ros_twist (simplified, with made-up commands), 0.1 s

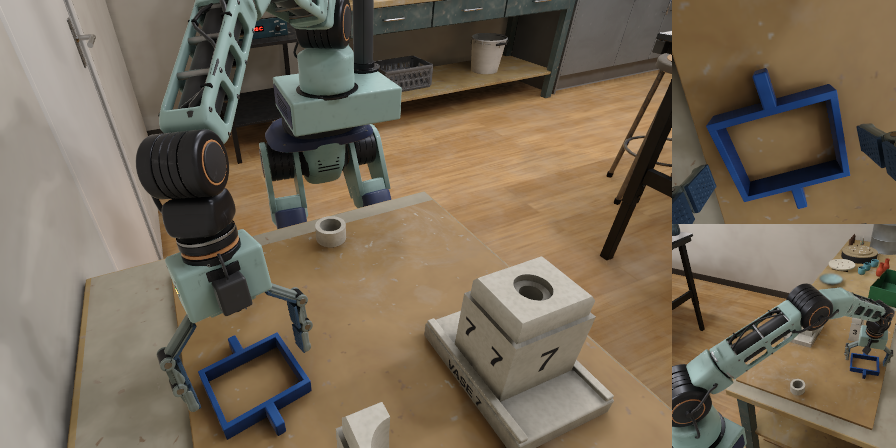R 661 -303 840, 20 6 -98, -24 97 1, 138. Base. Camera 1015 -287 1308, -78 23 -58, 31 95 -4

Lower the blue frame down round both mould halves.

twist: {linear: {x: 0.003, y: -0.002, z: -0.039}, angular: {x: 0.00, y: 0.00, z: 0.00}}
gripper: {position: 0.138}
cmd_vel: {linear: {x: 0.000, y: 0.000}, angular: {z: 0.00}}
